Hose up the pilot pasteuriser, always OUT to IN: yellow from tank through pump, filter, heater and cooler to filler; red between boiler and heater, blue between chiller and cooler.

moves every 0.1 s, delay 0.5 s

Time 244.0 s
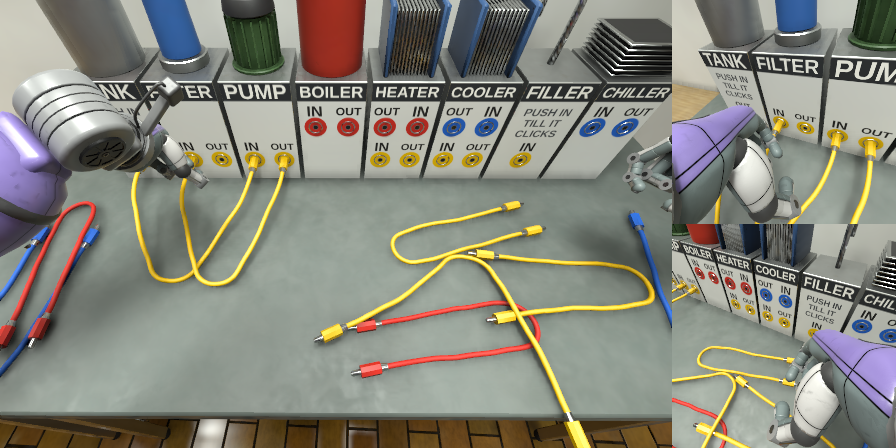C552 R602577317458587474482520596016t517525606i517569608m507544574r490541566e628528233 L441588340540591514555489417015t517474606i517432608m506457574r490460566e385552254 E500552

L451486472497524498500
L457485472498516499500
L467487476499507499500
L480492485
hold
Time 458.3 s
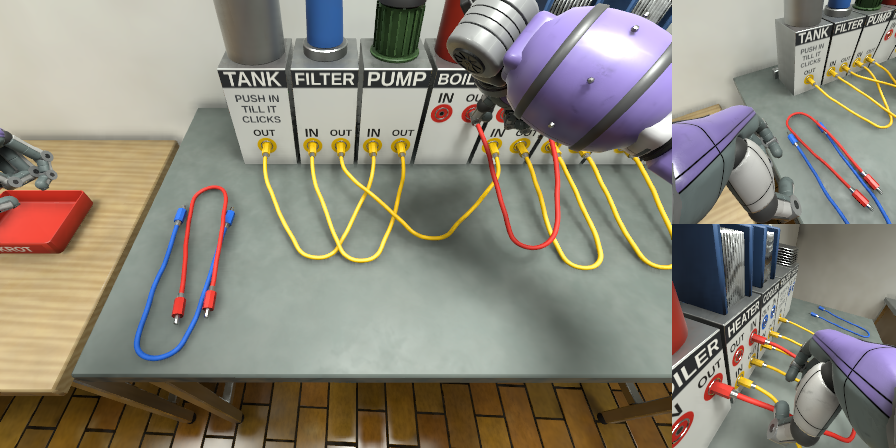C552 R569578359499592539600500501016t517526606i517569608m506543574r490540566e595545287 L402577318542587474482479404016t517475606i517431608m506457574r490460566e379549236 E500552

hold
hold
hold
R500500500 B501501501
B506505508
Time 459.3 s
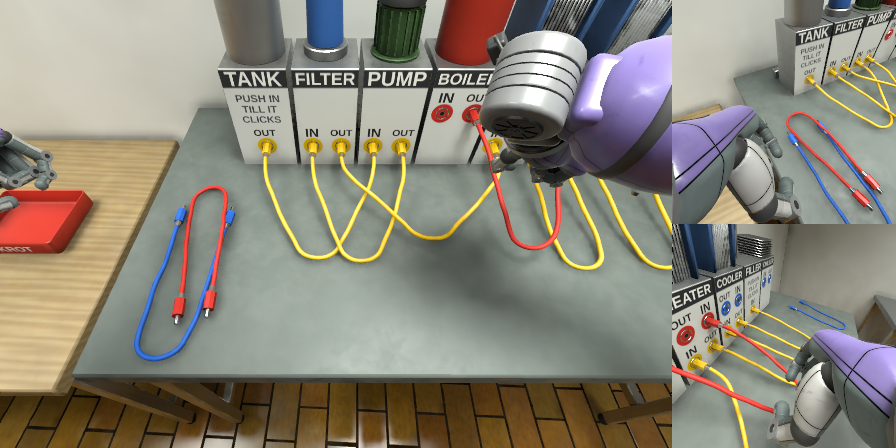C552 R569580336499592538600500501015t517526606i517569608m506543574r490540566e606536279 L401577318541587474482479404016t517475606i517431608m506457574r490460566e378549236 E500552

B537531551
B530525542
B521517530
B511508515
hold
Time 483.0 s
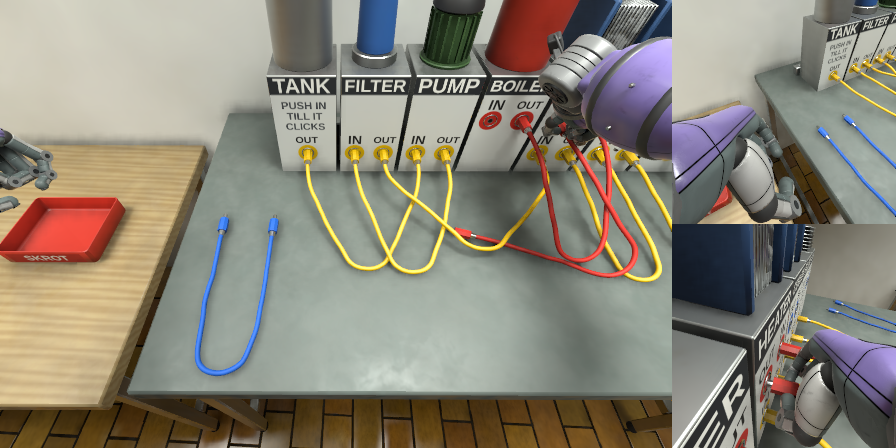C552 R609595381500590544600502497001t514536604i518561607m507545563r490544556e595539288 L402577318541587474482480404016t517475606i517431608m506457574r490460566e379549236 E500552

R496500506
R501501499
R502501496499499500500
R501501496498500500500
R501501497
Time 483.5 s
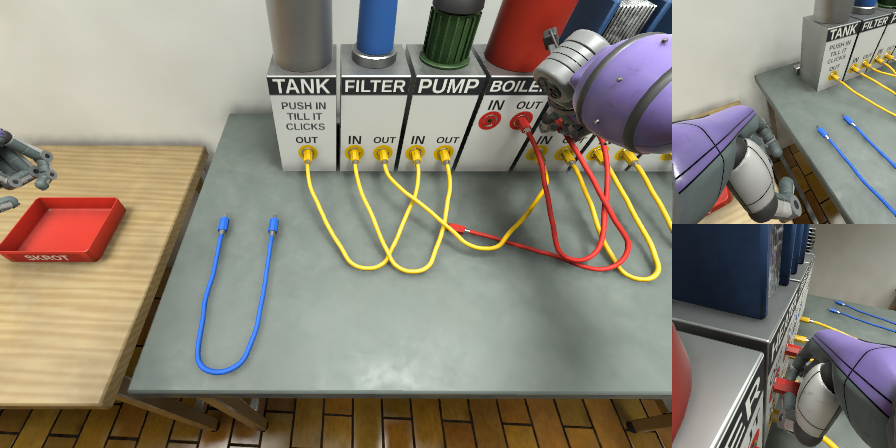C552 R609595383501590544600501496001t513537603i518561607m507546563r490544556e594540289 L402577318541587474482480404016t517475606i517431608m506457574r490460566e379549237 E500552

R501500498499500500500
hold
hold
R500500499t505521487i505477484m500499501r500499501
R500500500t503509495i502488493m500499505r500498504
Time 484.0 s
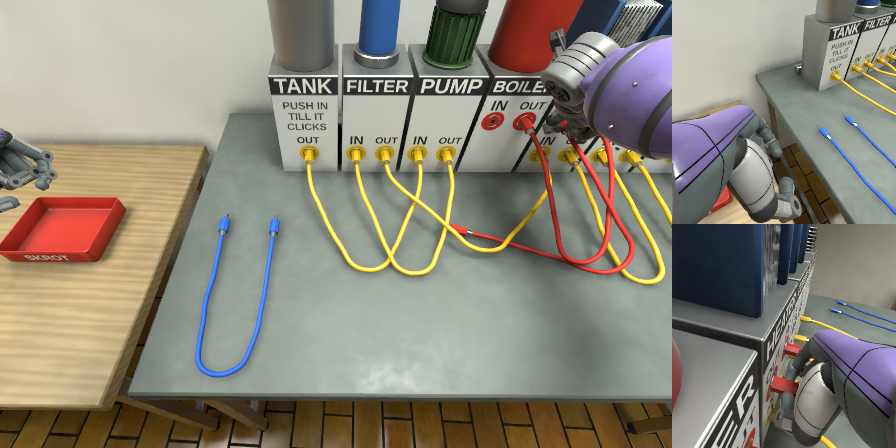C552 R610595380500590544600502497001t515537604i518561607m507545563r490544556e597539286 L402577318542587474482479404016t517475606i517431608m506457574r490460566e379549235 E500552

R500500500t502495501i500502499m500500507r500498507
Rt502490503i499508500m500499509r500500507
Rt502489503i499509500m500499508r500499506
R500501500r500499505
R500497499t500498499i500502500r500499502e503494499
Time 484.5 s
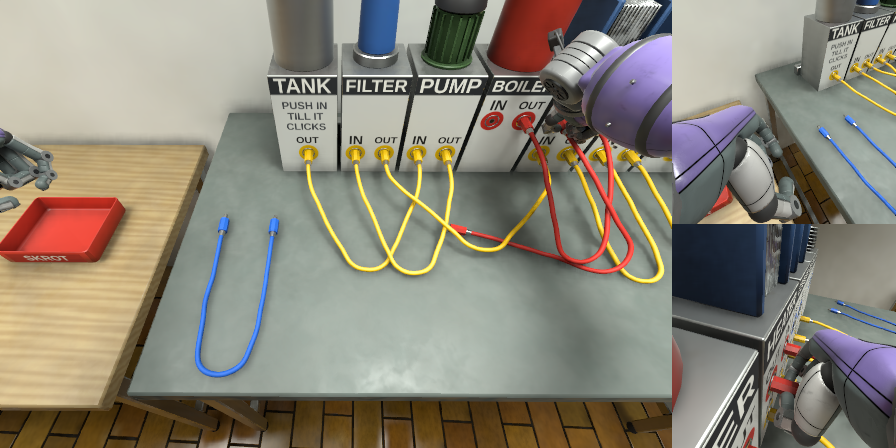C552 R609595380500590543600502497002t515536604i518561607m507545565r490542557e596539287 L402577318542587474482479404016t517475606i517431608m506457574r490460566e379549236 E500552

R501491495t500500499i500499500m499501505
R501483486
R499476476500499500500m499500500
R499472467500491501500m500500498
R499472462500482502500
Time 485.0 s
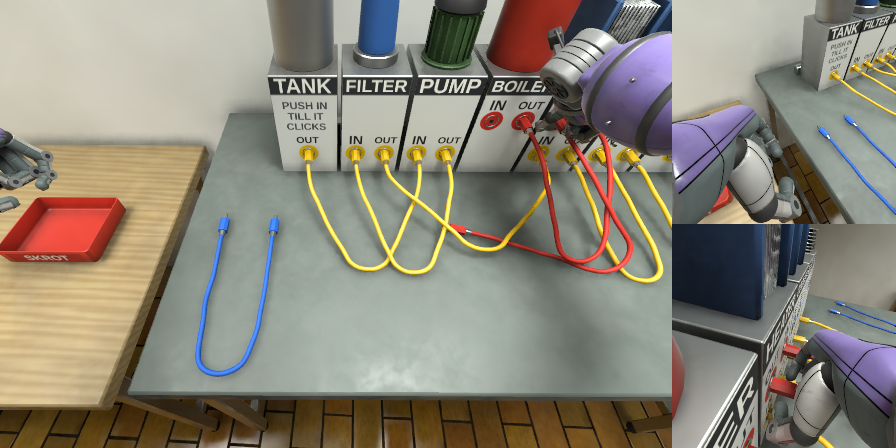C552 R609594380500590543600502497017t517524607i517570607m507543574r490541566e597538287 L402577318542587474482479404016t517475606i517431608m506457574r490460566e379549236 E500552

R499479463500475503500
R499487468499471504500
R499493474499469504500
R498496477499469503500
R498497478498469503500
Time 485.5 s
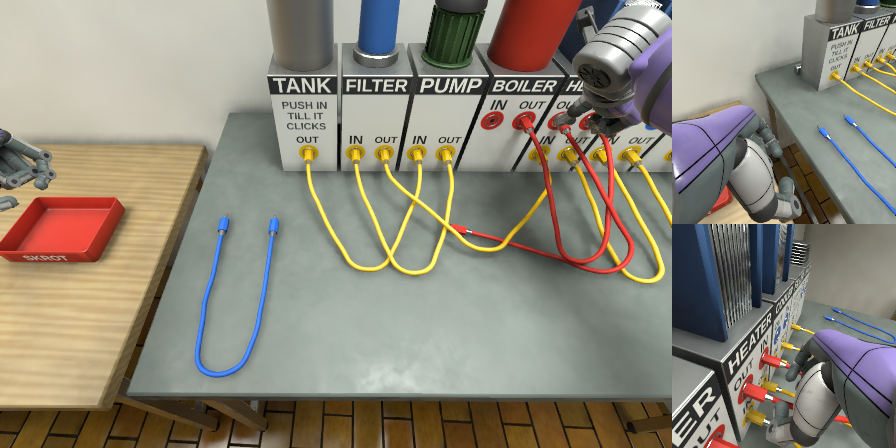C552 R609581366493590543599502510016t517525606i517569607m506544575r490541566e612532272 L402577317542587474482479404016t517475606i517431608m506457574r490460566e379549236 E500552

R499498479498470503500
R499500480498470503500
R498501480498469503500
R497501480497469503500
R497502479497470502500
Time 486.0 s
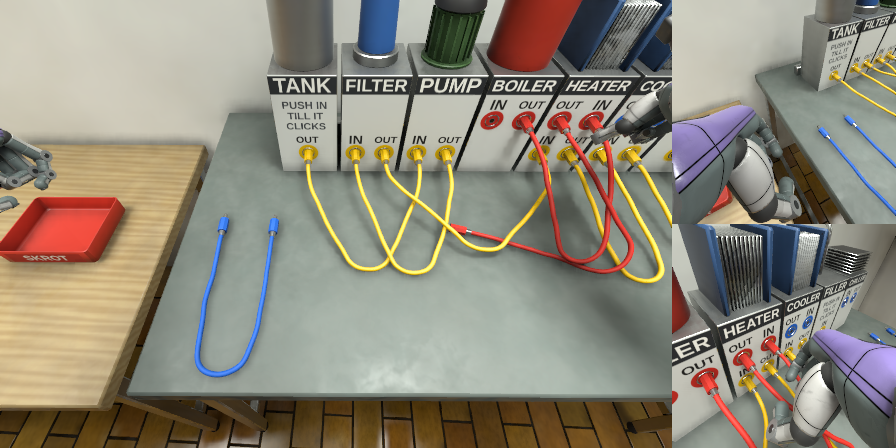C552 R607577351467590530579509561016t517525606i517569607m506544574r490541566e624530249 L402577317542587474482479404016t517475606i517431608m506457574r490460566e379549236 E500552

R496503478497469502500
R495502476497469502500
R494501473497469501500
R493501469497471501500
R494498467498481500500
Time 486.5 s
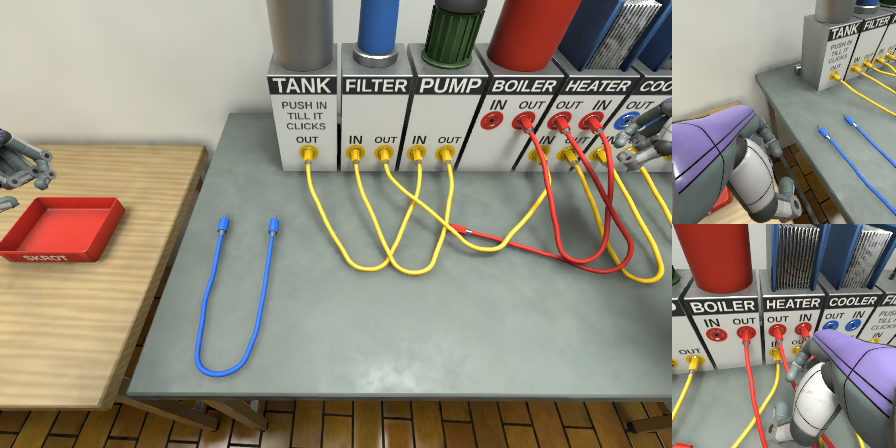C552 R605578339454589503534515593016t517525606i517569607m506544574r490541566e627529240 L402577317542587474482479404016t517475606i517431608m506457574r490460566e379549236 E500552

R495496467499490500500
R497497479
R498499492
hold
hold
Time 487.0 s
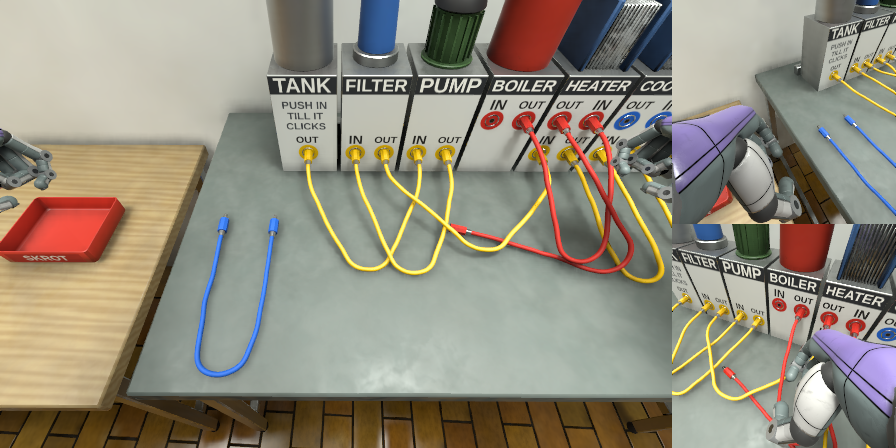C552 R602578323458587476485520597016t517525606i517569607m506544574r490541566e627529237 L402577317542587474482479404016t517475606i517431608m506457574r490460566e379549235 E500552

hold
B500498500
B499494500
B498490500
R502501500 B497487500
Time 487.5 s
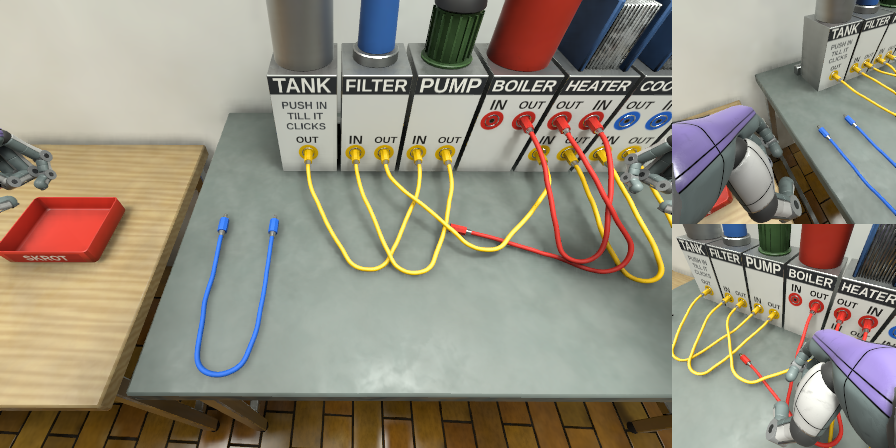C552 R601577317458587474482520596016t517525606i517569607m506544574r490541566e628528232 L402577317542587474482479404016t517475606i517431608m506457574r490460566e379549235 E500552

B496483500
B495479500
B494475500
B493472500
B493470499
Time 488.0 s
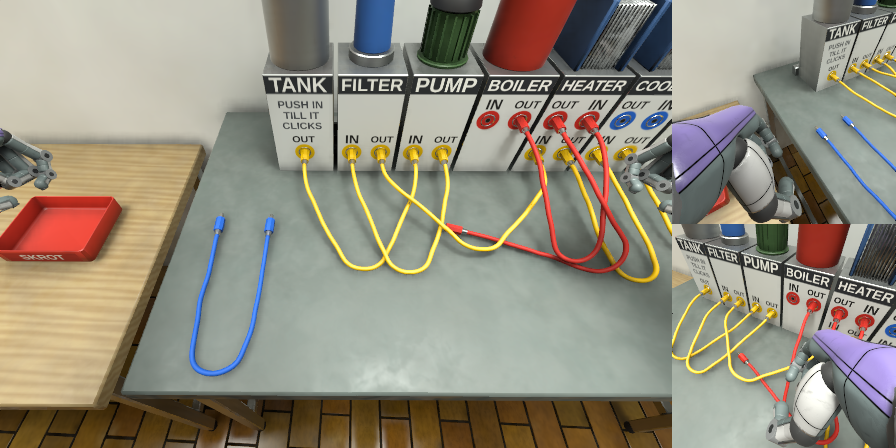C552 R601577317458587474482520596016t517525606i517569607m506544574r490541566e628528233 L402577317542587474482479404016t517475606i517431608m506457574r490460566e379549235 E500552

B492467499
B492465500
B492465500
B492463500
B491462499
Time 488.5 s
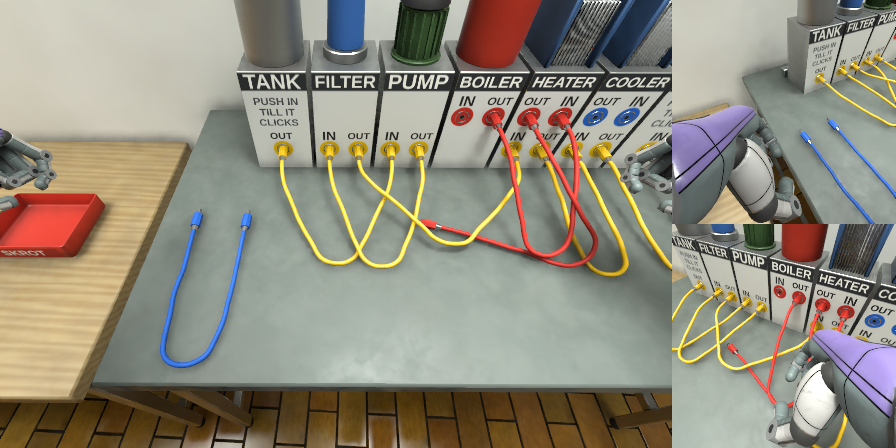C552 R601577317458587474482520596016t517525606i517569607m506544574r490541566e628528233 L402577317542587474482479404016t517475606i517431608m506457574r490460566e379549236 E500552

B491461499
B491461500
B491462500
B491462500
B492464499
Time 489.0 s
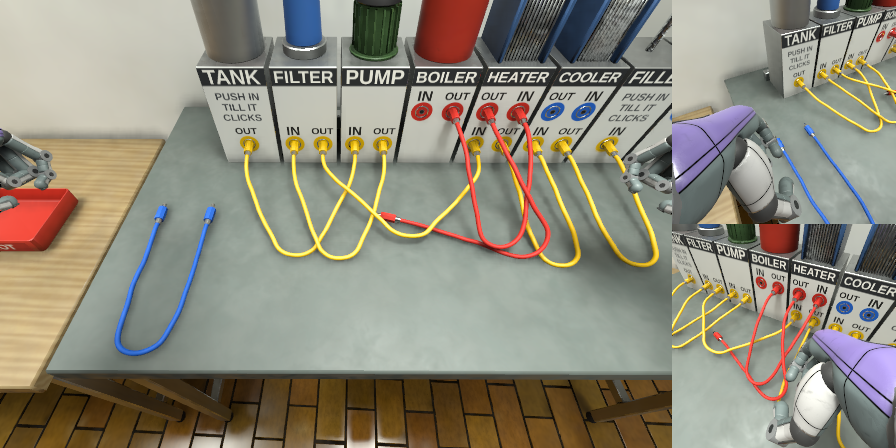C552 R601577317458587474482520596016t517525606i517569607m506544574r490541566e628528233 L402577317542587474482479404016t517475606i517431608m506457574r490460566e379549235 E500552

B492466499
B492469500
B493471500
B494473500
B495476500
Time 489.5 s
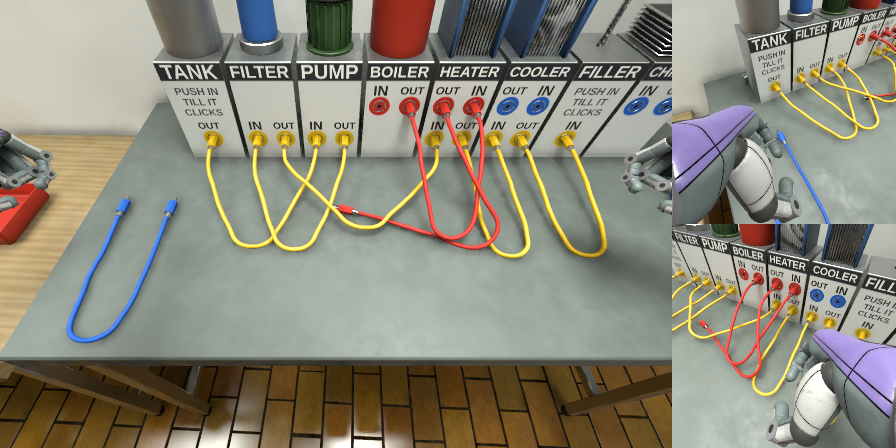C552 R601577317458587474482520596016t517525606i517569607m506544574r490541566e628528233 L402577317542587474482479404016t517475606i517431608m506457574r490460566e379549236 E500552

B496480500
B496484500
B497488500
B498491500
hold
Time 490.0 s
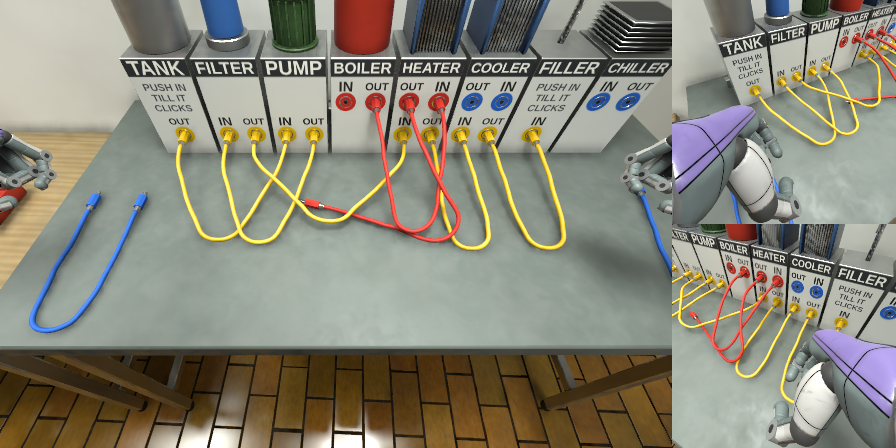C552 R601577317458587474482520596016t517525606i517569607m506544574r490541566e627528233 L402577317541587474482479404016t517475606i517431608m506457574r490460566e379549236 E500552

hold
hold
hold
hold
hold
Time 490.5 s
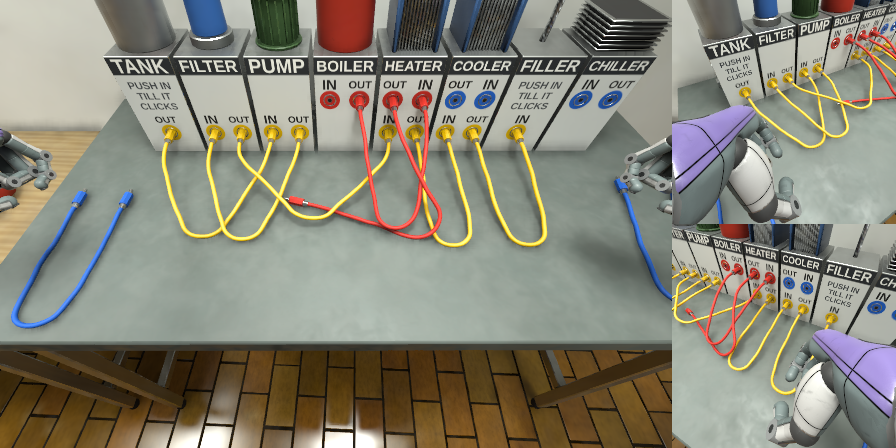C552 R601577317458587474482520596016t517525606i517569607m506544574r490541566e627528233 L402577317541587474482479404016t517475606i517431608m506457574r490460566e378549236 E500552

L513499503500501501500t499505500i499495500
L527499507t499511502i499489501
L543500511500503503500t498515510i498485510
L556500515499505504500t499513511i499488511
L561500517499506505500t499507508
